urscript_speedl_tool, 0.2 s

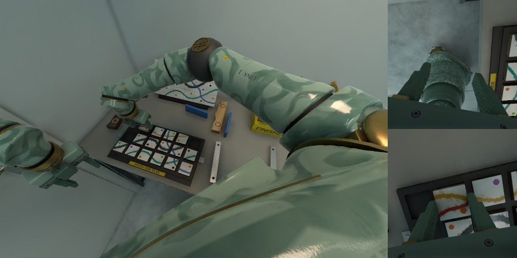R -223 474 346, 7 97 21, 95 0 -32, 45. L -348 422 116, 1 100 -1, 59 0 81, 64. Base. Head -30 55. Camera 524, 0 82 57, 100 0 0

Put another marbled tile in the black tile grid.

speedl(in_tool([-0.010, 0.002, 0.053, 0.00, 0.00, 0.00]), a=5) # right
rq_move(174) # right
speedl(in_tool([0.000, 0.000, 0.000, 0.00, 0.00, 0.00]), a=5) # left
rq_move(107) # left
set_base([0.000, 0.000, 0.00])
set_head([0.00, 0.00])
